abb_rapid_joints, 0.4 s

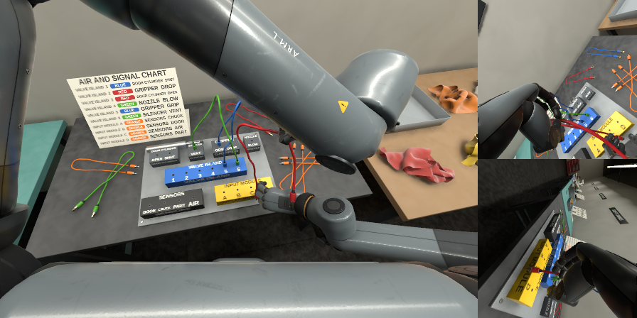R joints 11 80 -74 135 -40 -20 31, 353 -103 148, 67 3 -74, 0 100 4, 24, tips 17 26 124, 25 67 125, 6 67 125, -14 68 121. L joints 126 25 -93 118 92 -93 115, 401 -92 385, -4 34 -94, -99 -12 0, 0, tips 17 -36 108, 24 -52 109, 6 -45 64, -14 -43 56. Torso joints 774. Base. Head 0 57. Camera 119 -1 715, 54 0 -84, 0 -100 0
T_ROB_R: MoveAbsJ [11.4,79.8,-73.9,134.6,-40.5,-20.3,30.6], vmax, fine, tool0;
T_ROB_R: g_MoveTo 24.5;
T_ROB_R: Set_thumb [17.0,26.2,123.8];
T_ROB_R: Set_index [25.4,67.2,124.7];
T_ROB_R: Set_middle [5.6,67.0,124.7];
T_ROB_R: Set_ring [-14.5,68.0,121.0];
T_ROB_L: MoveAbsJ [125.6,24.5,-92.6,118.5,91.7,-93.0,114.9], vmax, fine, tool0;
T_ROB_L: g_MoveTo 0.0;
T_ROB_L: Set_thumb [17.2,-36.1,108.1];
T_ROB_L: Set_index [24.3,-51.8,109.5];
T_ROB_L: Set_middle [5.6,-44.9,63.6];
T_ROB_L: Set_ring [-13.5,-42.5,56.2];
Set_torso [774.1];
Set_base [0.0,0.0,0.0];
Set_head [0.0,57.3];

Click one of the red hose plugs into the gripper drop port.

T_ROB_R: MoveAbsJ [8.5,78.5,-73.3,133.7,-46.4,-19.4,31.7], vmax, fine, tool0;
T_ROB_R: g_MoveTo 24.2;
T_ROB_R: Set_thumb [17.0,26.2,123.9];
T_ROB_R: Set_index [25.4,66.5,124.8];
T_ROB_R: Set_ring [-14.9,68.0,121.1];
T_ROB_L: MoveAbsJ [126.4,24.5,-93.1,118.5,92.2,-92.3,115.0], vmax, fine, tool0;
T_ROB_L: Set_thumb [18.6,-43.4,104.9];
T_ROB_L: Set_index [23.4,-44.6,104.9];
T_ROB_L: Set_middle [5.6,-45.0,63.6];
T_ROB_L: Set_ring [-13.4,-42.6,56.1];
Set_base [0.1,0.0,0.0];
